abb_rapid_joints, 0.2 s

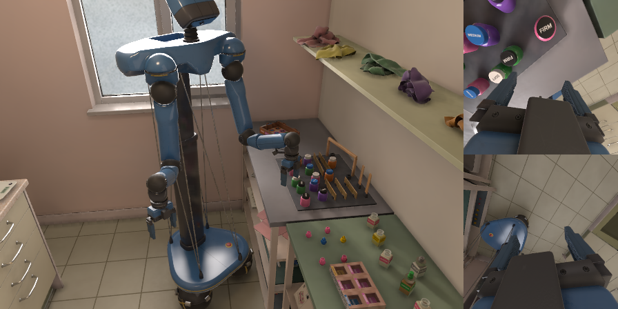R joints 45 1 116 0 -113 -45, 336 -471 982, 5 -5 -100, 0 -100 5, 94. L joints -4 12 102 0 -113 4, 500 189 982, 2 0 -100, 0 -100 0, 94. Torso joints 790. Base. Camera 1295 -1013 1947, -61 61 -50, 71 70 -2
T_ROB_R: MoveAbsJ [45.0,1.4,115.7,0.1,-113.2,-44.9], vmax, fine, tool0;
T_ROB_R: g_MoveTo 94.0;
T_ROB_L: MoveAbsJ [-3.6,12.1,102.3,0.1,-113.3,3.6], vmax, fine, tool0;
T_ROB_L: g_MoveTo 94.0;
Set_torso [790.1];
Set_base [0.0,0.0,0.0];

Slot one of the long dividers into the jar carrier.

T_ROB_R: MoveAbsJ [45.0,1.4,115.9,0.1,-113.2,-44.9], vmax, fine, tool0;
T_ROB_L: MoveAbsJ [-2.5,11.8,102.7,0.1,-113.3,2.6], vmax, fine, tool0;
T_ROB_L: g_MoveTo 54.0;
Set_base [0.2,0.0,0.0];
